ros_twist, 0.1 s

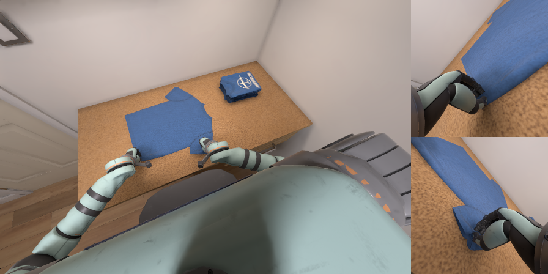R 306 -127 812, 0 0 -100, 100 4 0, 0, tips 14 38 99, 18 48 102, 4 53 103. L 377 180 812, 1 0 -100, -100 -4 -1, 7, tips 14 -35 100, 17 -52 103, 3 -55 104. Base. Camera 71 -25 1450, 41 -19 -89, -38 -92 2

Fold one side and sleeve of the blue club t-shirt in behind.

right_twist: {linear: {x: 0.008, y: -0.002, z: -0.008}, angular: {x: 0.00, y: 0.00, z: 0.00}}
right_gripper: {position: 0.000}
right_thumb: {thumb_x: -0.001, thumb_y: -0.009, thumb_z: 0.016}
right_index: {index_x: 0.000, index_y: 0.000, index_z: 0.000}
right_middle: {middle_x: 0.000, middle_y: 0.000, middle_z: 0.000}
left_twist: {linear: {x: 0.006, y: 0.000, z: -0.001}, angular: {x: 0.00, y: 0.00, z: 0.00}}
left_gripper: {position: 0.000}
left_thumb: {thumb_x: 0.000, thumb_y: 0.000, thumb_z: 0.000}
left_index: {index_x: 0.003, index_y: 0.015, index_z: -0.005}
left_middle: {middle_x: 0.004, middle_y: 0.020, middle_z: 0.000}
cmd_vel: {linear: {x: 0.000, y: 0.000}, angular: {z: 0.00}}
